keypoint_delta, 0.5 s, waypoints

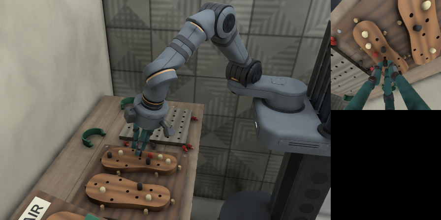R -91 579 679, -26 96 14, -5 13 -99, 19. Camera 648, 0 54 84, 100 0 0

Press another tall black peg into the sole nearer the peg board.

R501504498496500495498500504
